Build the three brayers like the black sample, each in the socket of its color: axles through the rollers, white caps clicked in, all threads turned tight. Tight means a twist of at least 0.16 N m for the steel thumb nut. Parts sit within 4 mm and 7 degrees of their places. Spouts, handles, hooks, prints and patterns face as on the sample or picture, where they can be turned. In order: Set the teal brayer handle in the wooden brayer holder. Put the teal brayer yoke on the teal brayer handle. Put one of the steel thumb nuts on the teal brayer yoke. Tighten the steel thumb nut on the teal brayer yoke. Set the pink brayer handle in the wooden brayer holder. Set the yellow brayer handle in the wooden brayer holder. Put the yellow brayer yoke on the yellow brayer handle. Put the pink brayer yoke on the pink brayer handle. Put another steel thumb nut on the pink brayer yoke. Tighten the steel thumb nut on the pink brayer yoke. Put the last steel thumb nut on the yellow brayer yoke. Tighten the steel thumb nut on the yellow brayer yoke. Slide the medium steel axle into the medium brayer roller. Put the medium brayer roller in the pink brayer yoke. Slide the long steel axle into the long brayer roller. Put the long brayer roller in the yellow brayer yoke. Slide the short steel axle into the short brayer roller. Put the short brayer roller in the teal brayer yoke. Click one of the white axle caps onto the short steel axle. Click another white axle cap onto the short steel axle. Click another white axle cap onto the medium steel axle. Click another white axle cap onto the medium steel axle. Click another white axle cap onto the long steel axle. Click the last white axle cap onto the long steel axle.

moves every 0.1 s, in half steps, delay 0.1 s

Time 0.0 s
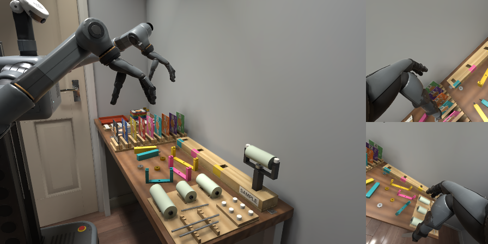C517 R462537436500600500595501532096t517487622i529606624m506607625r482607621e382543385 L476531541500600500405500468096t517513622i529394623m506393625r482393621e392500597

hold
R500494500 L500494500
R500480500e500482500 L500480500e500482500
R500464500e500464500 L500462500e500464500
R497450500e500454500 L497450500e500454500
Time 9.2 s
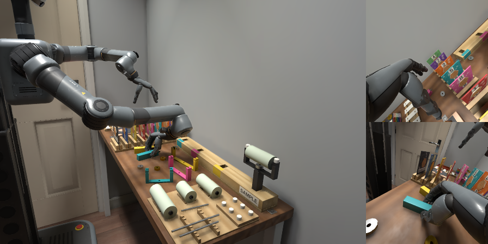C517 R465613503460591489441484579016t516531623i525564624m506563624r487541560e429551447 L451565572501600500405501468096t517513622i529394623m506393625r482393621e361504623

R500490500r500501497
R502478501504500495500
R502464504508502486500
R507452508515502476500r500501499
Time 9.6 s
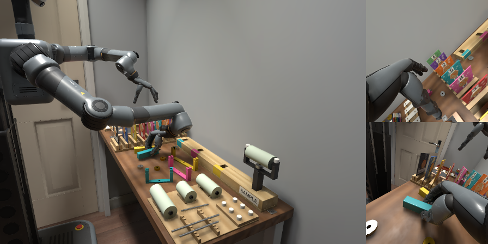C517 R466609504465593492441484579016t516531623i525564624m506563624r487542558e428551443 L451565572501600500405501468096t517513622i529394623m506393625r482393621e361504623

R513444509521502468500
R523442516525504462500
R530448524526504457500
R536456529527504456500e484498464
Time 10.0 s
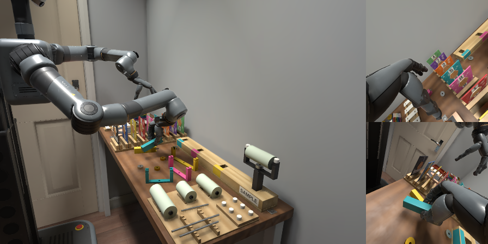C517 R471597508491599509439487578016t516531623i525564624m506563624r487542557e424551433 L451565572501600500405501468096t517513622i529394623m506393625r482393621e361504623

R541462532530504455500
R544468535530504455500
R546474536530504455500
R546480536529502454500
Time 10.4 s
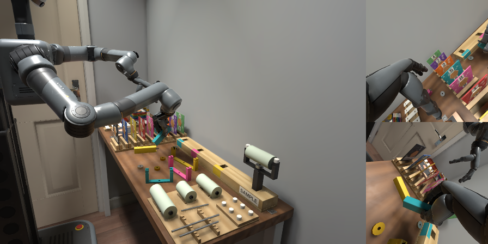C517 R482590516524592530437491577016t516531623i525564624m506563624r487542557e421553429 L451565572501600500405501468096t517513622i529394623m506393625r482393621e361504623

R549484538529504454500
R549490541527504456500
R549494541529504457500
R551502539530504455500
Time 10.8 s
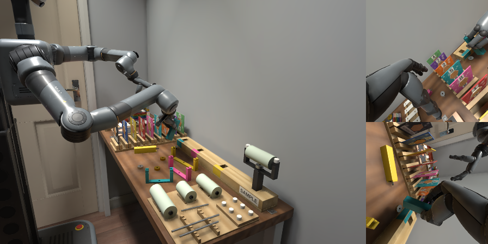C517 R493587525552571547437495577016t516531623i525564624m506563624r487542557e417558431 L451565572501600500405501468096t517513622i529394623m506393625r482393621e361504623

R549510538529504454500
R542518533524504460500
R533522526520502470500
R519522519514502478500
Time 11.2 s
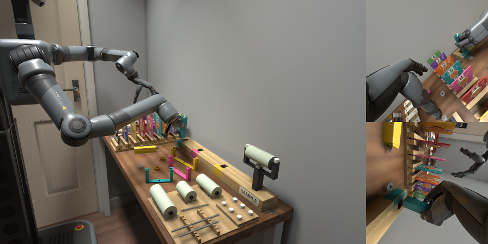C517 R502588532569547556438498578016t516531623i525564624m506563624r487542557e414563436 L451565572501600500405501468096t517513622i529394623m506393625r482393621e361504623

R509516509507500488500
R503510502
hold
hold
